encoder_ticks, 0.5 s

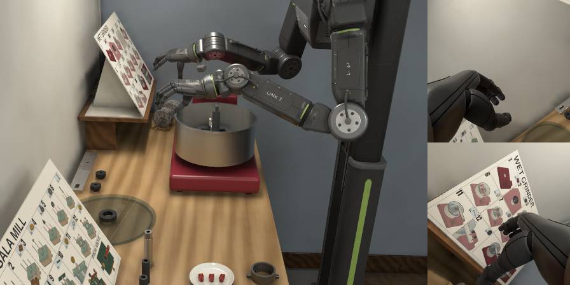R joints 4 13 -23 114 -34 -69 30, 520 -209 263, 33 -39 -86, 92 -9 39, 81, tips 12 -8 104, 18 87 105, 3 88 105, -11 88 102, -23 87 86. L joints -9 27 -10 125 -9 -43 34, 501 230 302, 57 0 -82, -82 0 -57, 22, tips 12 -22 104, 18 -57 106, 3 -57 106, -11 -58 102, -23 -59 92. Torso joints 922. Base. Camera 428 1558 795, -4 -91 -40, -100 2 5
2089,2200,1789,3341,1662,1258,2391,81,12,-8,104,18,87,105,3,88,105,-11,88,102,-23,87,86,1941,2357,1936,3473,1948,1558,2440,22,12,-22,104,18,-57,106,3,-57,106,-11,-58,102,-23,-59,92,922,0,0,2048

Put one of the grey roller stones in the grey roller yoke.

2011,2301,1972,3274,1981,1420,2443,80,12,-9,104,18,88,105,3,88,106,-10,89,102,-23,87,87,1941,2357,1936,3472,1948,1557,2440,22,13,-22,104,18,-56,106,3,-57,106,-11,-58,102,-23,-59,92,922,0,0,2048
